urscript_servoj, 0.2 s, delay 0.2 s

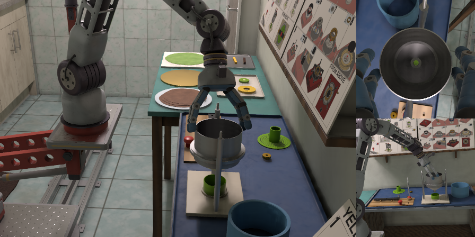R joints 35 19 99 -30 44 154, 764 -424 210, 8 -49 -87, -99 -17 0, 122, tips 19 -69 147, 18 68 148, -18 67 148, -18 -67 148. Torso joints 305. Camera 694 -1388 675, -3 91 -42, 100 4 2
servoj([0.6114, 0.3347, 1.7325, -0.5286, 0.7705, 2.6881])
rq_move(9)
set_thumb([0.019, -0.069, 0.147])
set_index([0.018, 0.068, 0.148])
set_middle([-0.018, 0.067, 0.148])
set_ring([-0.018, -0.067, 0.148])
set_torso([0.305])

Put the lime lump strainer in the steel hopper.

servoj([0.6113, 0.3183, 1.7016, -0.5047, 0.8123, 2.6555])
rq_move(4)
set_thumb([0.019, -0.070, 0.146])
set_index([0.018, 0.070, 0.147])
set_middle([-0.018, 0.069, 0.147])
set_ring([-0.018, -0.070, 0.147])
